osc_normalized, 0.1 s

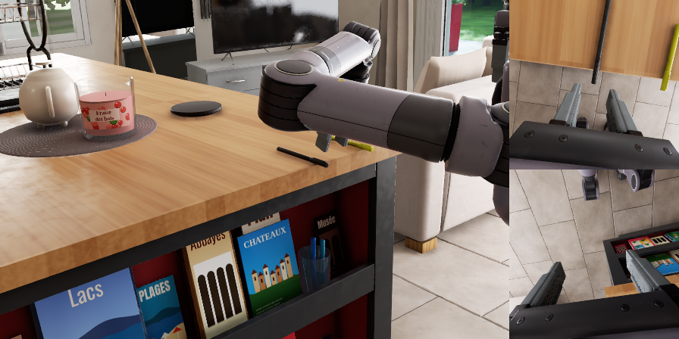R 314 -172 1035, 0 0 -100, 0 100 0, 94. L 484 163 930, 34 0 -94, 0 -100 0, 40. Camera -361 941 1272, 78 -54 -33, -59 -81 -5

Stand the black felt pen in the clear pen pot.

[0.000, 0.000, 0.000, 0.000, 0.000, 0.000, -1.00, 0.015, 0.001, -0.025, 0.006, 0.011, -0.005, 0.20]
